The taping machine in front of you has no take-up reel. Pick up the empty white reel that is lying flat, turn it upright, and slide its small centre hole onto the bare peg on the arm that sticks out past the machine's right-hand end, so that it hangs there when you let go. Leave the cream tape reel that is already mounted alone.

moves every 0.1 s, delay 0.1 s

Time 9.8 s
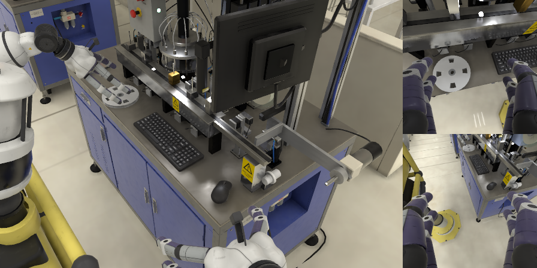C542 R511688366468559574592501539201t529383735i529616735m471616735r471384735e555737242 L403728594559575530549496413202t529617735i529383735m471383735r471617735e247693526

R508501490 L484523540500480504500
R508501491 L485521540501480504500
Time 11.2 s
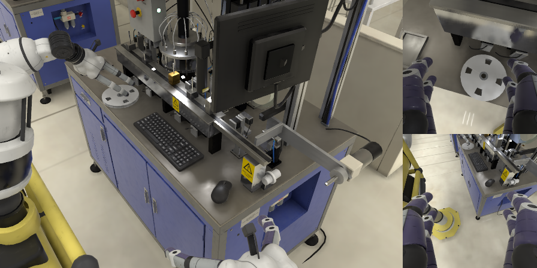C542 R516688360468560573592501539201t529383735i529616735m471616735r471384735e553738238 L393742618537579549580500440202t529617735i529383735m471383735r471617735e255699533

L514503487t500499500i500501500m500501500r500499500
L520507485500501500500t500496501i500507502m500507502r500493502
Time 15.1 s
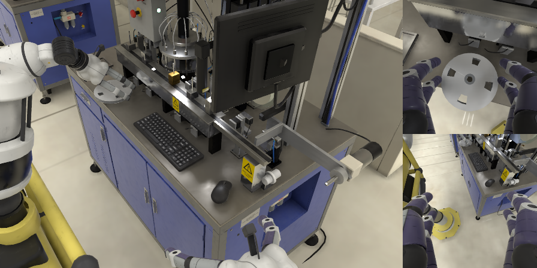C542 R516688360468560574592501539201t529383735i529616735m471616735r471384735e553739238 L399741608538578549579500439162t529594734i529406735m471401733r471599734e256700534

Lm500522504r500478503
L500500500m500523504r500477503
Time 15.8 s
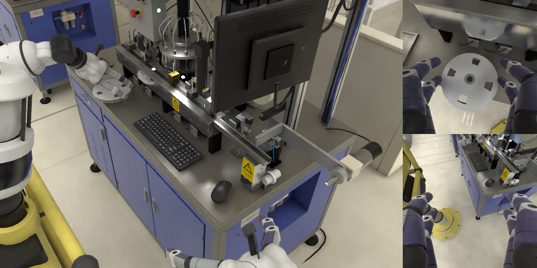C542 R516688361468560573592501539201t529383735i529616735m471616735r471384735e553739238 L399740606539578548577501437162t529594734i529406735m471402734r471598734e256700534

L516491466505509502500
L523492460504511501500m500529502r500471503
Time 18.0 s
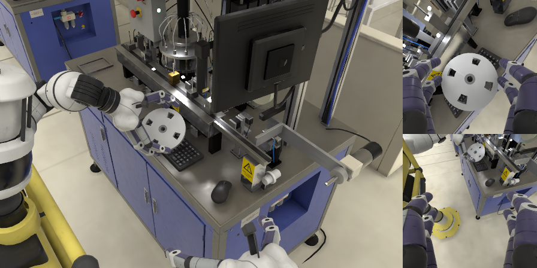C542 R516688360468561573592501539201t529383735i529616735m471616735r471384735e553738239 L472725507569567527481553417162t529594734i529406735m471402734r471598734e341725557

L533493456510514502500m500545501r500452502
L534493456510513502500r500451502
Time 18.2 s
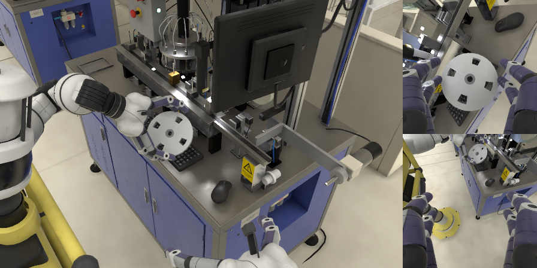C542 R516688360468561573592501539201t529383735i529616735m471616735r471384735e553738239 L479723498570567525472559424162t529594734i529406735m471402734r471598734e353723556

L534494456510513502500m500546501
L534493457511513502500m500547501r500450501
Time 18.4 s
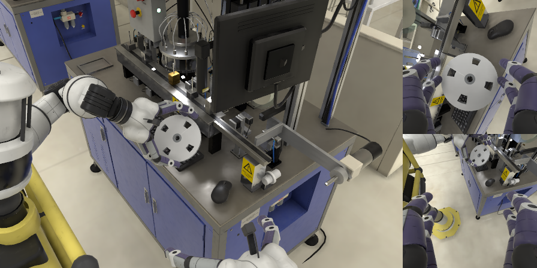C542 R516688360468561573592501539201t529383735i529616735m471616735r471384735e553738239 L486722489571566524464564432162t529594734i529406735m471402734r471598734e366720554

L534493457512513502500r500449501
L534494457511512502500m500548501r500448501
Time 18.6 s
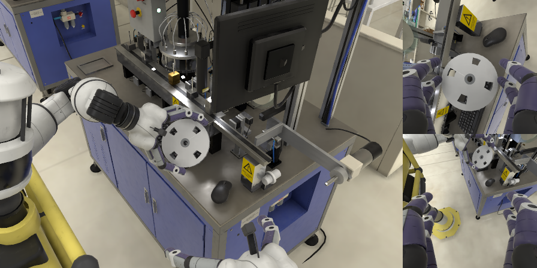C542 R516688360468561573592501539201t529383735i529616735m471616735r471384735e553738239 L494721480571566524456569442162t529594734i529406735m471402734r471598734e378716550

L535495458511512502500m500549501
L536495458512512502500m500550501r500447501
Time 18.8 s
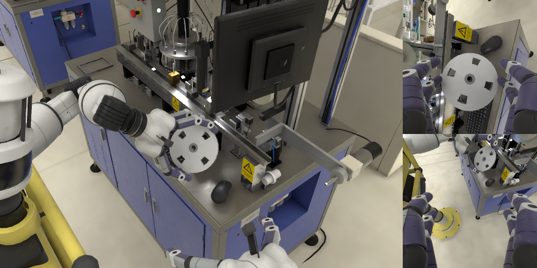C542 R516688360468561573592501539201t529383735i529616735m471616735r471384735e553738239 L501720472572565524450572452162t529594734i529406735m471402734r471598734e389712546

L537496458512511502500r500446500e546484475
L537497459512511502500m500551500r500445500
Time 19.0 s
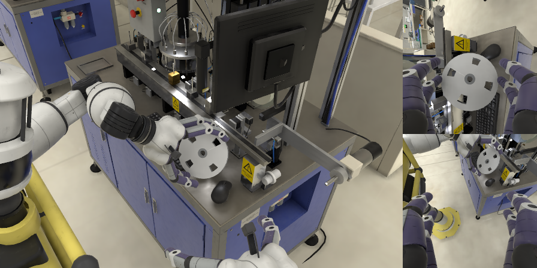C542 R516688360468561573592501539201t529383735i529616735m471616735r471384735e553738239 L509719463572565525445575463162t529594734i529406735m471402734r471598734e399707540

L538499460512510501500
L540500460513510501500m500552500
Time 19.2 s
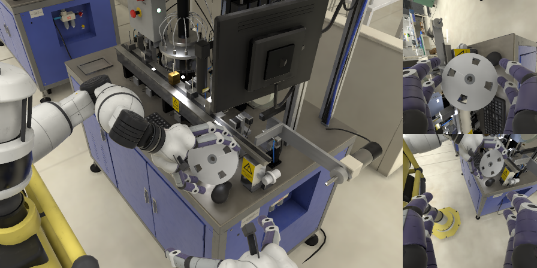C542 R516688361468561573592501539201t529383735i529616735m471616735r471384735e553738239 L517719455572564526441577474162t529594734i529406735m471402734r471598734e408703534

L541502460513510502500r500444500e538483467
L542503463513510502500m500553500e536486465
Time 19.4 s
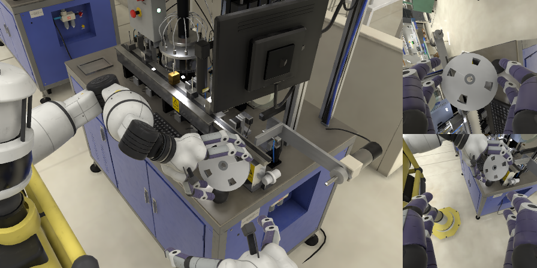C542 R516688360468561573592501539201t529383735i529616735m471616735r471384735e553738239 L526719446572563528438577486162t529594734i529406735m471402734r471598734e417698526

L542506465513510502500r500443500e532487466
L542508467513510501500m500554500e528487467
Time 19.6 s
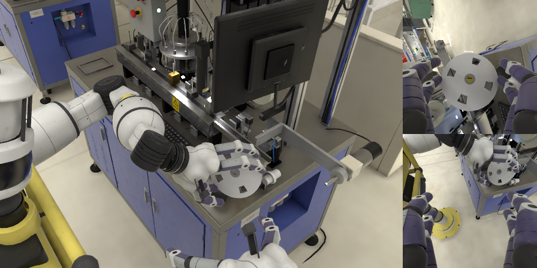C542 R516688360468561573592501539201t529383735i529616735m471616735r471384735e553738239 L535720439572563530435576498162t529594734i529406735m471402734r471598734e425694518

L544511468513510501500e526488467
L545513472513511501500m500555500e522492470
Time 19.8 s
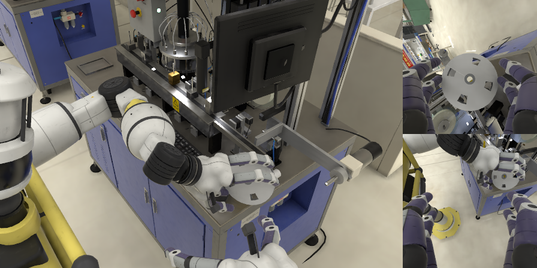C542 R516688360468561573592501539201t529383735i529616735m471616735r471384735e553738239 L544722432573561532433574510162t529594734i529406735m471402734r471598734e431691510

L545517476514512501500m500556500e518495474
L544517482514513500500e513497480
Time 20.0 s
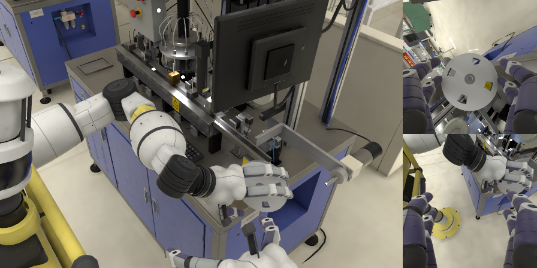C542 R516688360469561573592501539201t529383735i529616735m471616735r471384735e553738239 L554726427573559533433570524162t529594734i529406735m471402734r471598734e437689503

L541517488513514500500e508501488
L541515494512515500500m500557500e504501494
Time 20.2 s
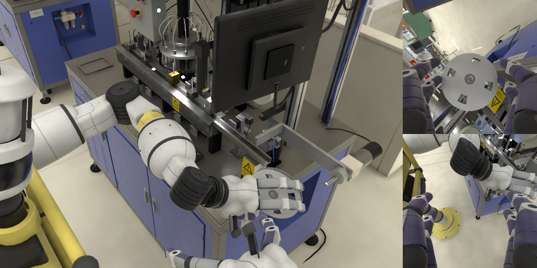C542 R516688360468560573592501539201t529383735i529616735m471616735r471384735e553738239 L563729424575557533434566537162t529594734i529406735m471403734r471598734e439688498

L543515501512516500500e500504501
L544512508511516500500e499504503
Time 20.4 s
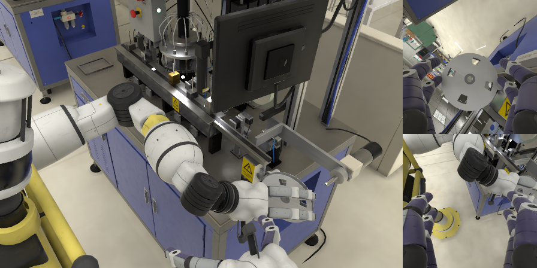C542 R516688360468560573592501539201t529383735i529616735m471616735r471384735e553738239 L572732424578555531438560550162t529594734i529406735m471403734r471598734e441688496

L542509516508514499500e497505507
L539505520505511499500
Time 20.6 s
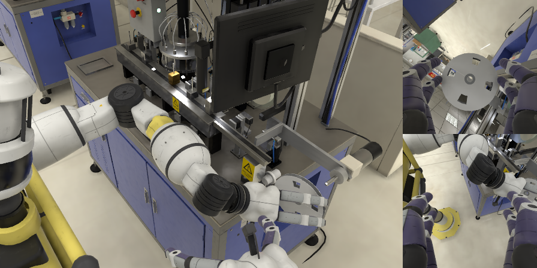C542 R516688360468560573592501539201t529383735i529616735m471616735r471384735e553738239 L581734426580553528442555560162t529594734i529406735m471403734r471598734e441688495

L532503521503508499500e495494507
L526500519e494485505
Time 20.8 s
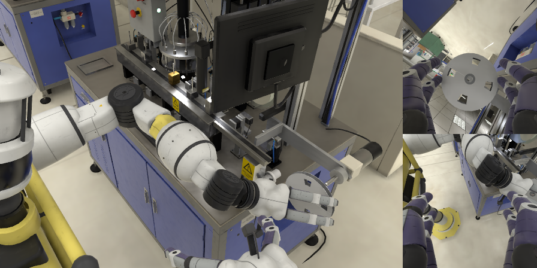C542 R516688361469560573592501539201t529383735i529616735m471616735r471384735e553738238 L589735430581553525445553565162t529594734i529406735m471403734r471598734e441687495

L517499514
L511499510499502499500
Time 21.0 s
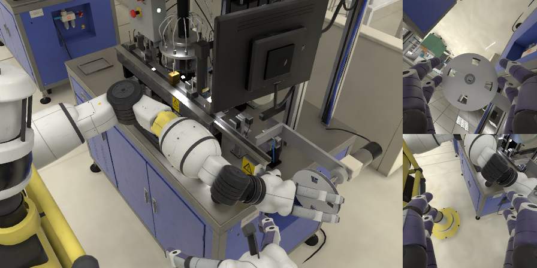C542 R516688360469560573592501539201t529383735i529616735m471616735r471384735e553738238 L593735433582552524447553566162t529594734i529406735m471403734r471598734e440684495

L505501506
hold
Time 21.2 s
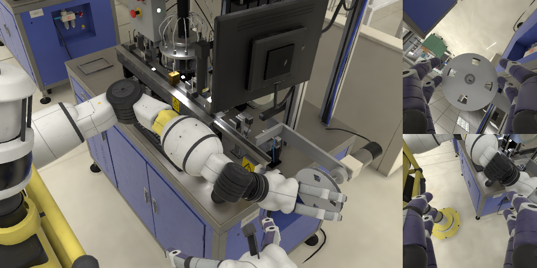C542 R516688360468560573592501539201t529383735i529616735m471616735r471384735e553739238 L594735434582552523447553566162t529594734i529406735m471403734r471598734e440684496

hold
hold
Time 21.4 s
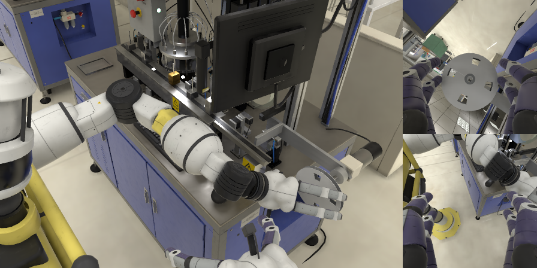C542 R516688360468560573592501539201t529383735i529616735m471616735r471384735e553739238 L594735434582552523448554566162t529594734i529406735m471403734r471598734e440684496

hold
L503499503
L506499506
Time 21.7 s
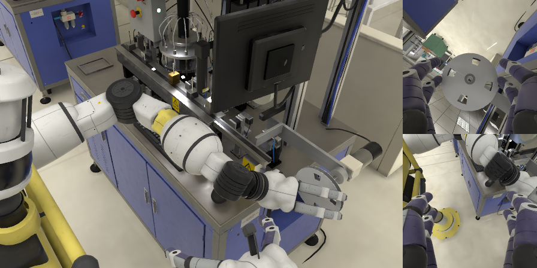C542 R516688360468560573592501539201t529383735i529616735m471616735r471384735e553739238 L594735434582552523448554566162t529594734i529406735m471403734r471598734e440684496

L509499508
L509500508
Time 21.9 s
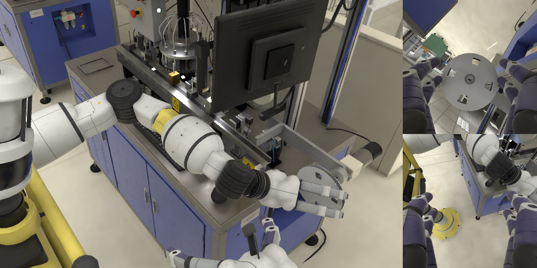C542 R516688360468560573592501539201t529383735i529616735m471616735r471384735e553739238 L596735436582552523448554566162t529594734i529406735m471403734r471598734e440685496

L508499506
L506499505
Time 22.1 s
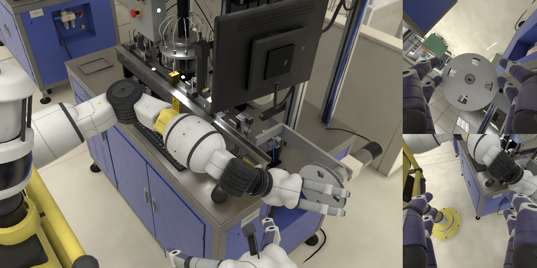C542 R516688360469560573592501539201t529383735i529616735m471616735r471384735e553738238 L598735438582552523447554566162t529594734i529406735m471403734r471598734e440685496

L504499503
L502500503
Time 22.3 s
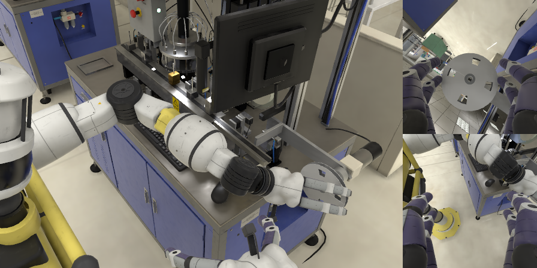C542 R516688360469560573592501539201t529383735i529616735m471616735r471384735e553738238 L599734438582552523448554566162t529594734i529406735m471403734r471598734e440685496

hold
L501500501
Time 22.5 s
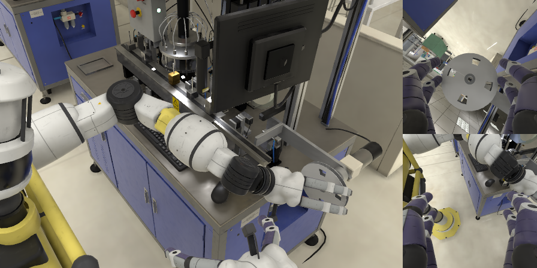C542 R516688360468560573592501539201t529383735i529616735m471616735r471384735e553739238 L599735439582552523448554566162t529594734i529406735m471403734r471598734e440685496

hold
hold
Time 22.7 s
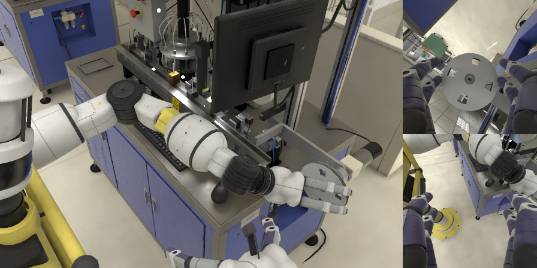C542 R516688360468560573592501539201t529383735i529616735m471616735r471384735e553739238 L599735439582552523448554566162t529594734i529406735m471403734r471598734e440685496

hold
L501500500
L502500501
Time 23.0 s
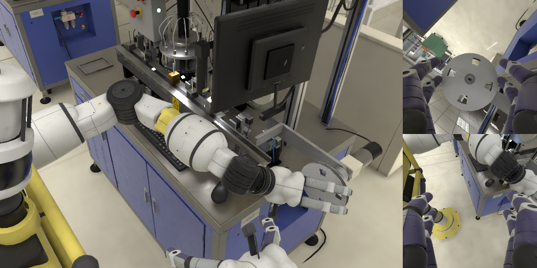C542 R516688360468560573592501539201t529383735i529616735m471616735r471384735e553739238 L599734439582552523448554566162t529594734i529406735m471403734r471598734e440685496

L502500502
L502500502
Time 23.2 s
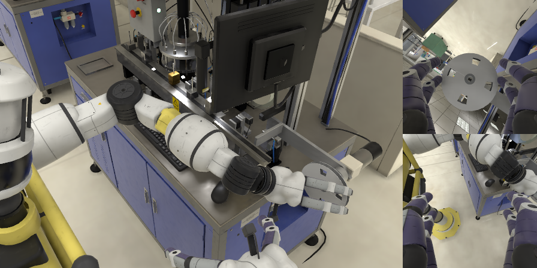C542 R516688360468560573592501539201t529383735i529616735m471616735r471384735e553739238 L600735439582552523448554566162t529594734i529406735m471403734r471598734e440685496

L502499502
L503500501
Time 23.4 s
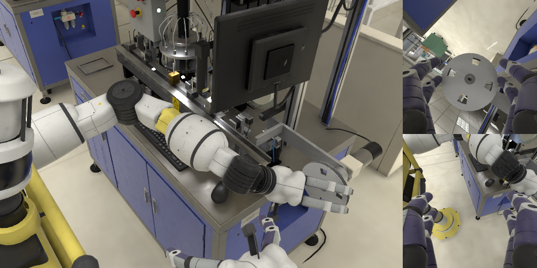C542 R516688360468560573592501539201t529383735i529616735m471616735r471384735e553739238 L600734440582552523448554566162t529594734i529406735m471403734r471598734e440685496

L502500501
L502500501
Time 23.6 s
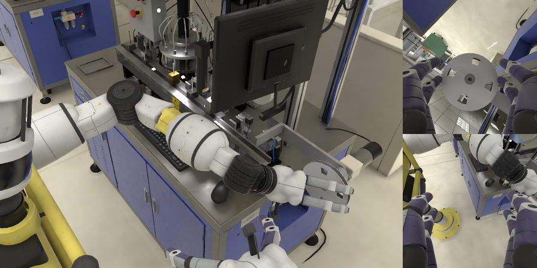C542 R516688360468560573592501539201t529383735i529616735m471616735r471384735e553739238 L601735440582552523448554566162t529594734i529406735m471403734r471598734e440685495

hold
hold
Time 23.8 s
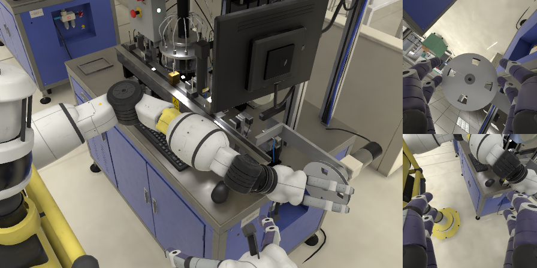C542 R516688360468560573592501539201t529383735i529616735m471616735r471384735e553739238 L601734440582552523448554566162t529594734i529406735m471403734r471598734e440685495

hold
L502500502
L505500504
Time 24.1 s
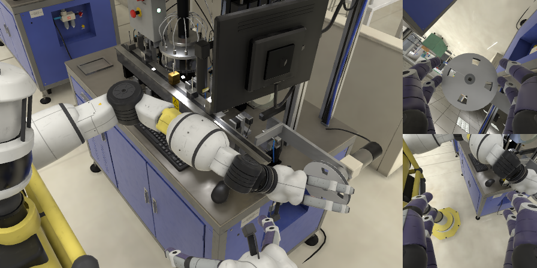C542 R516688360468560573592501539201t529383735i529616735m471616735r471384735e553739238 L601734440582552523448554566162t529594734i529406735m471403734r471598734e440685495

L507500506
L509500507e501493496
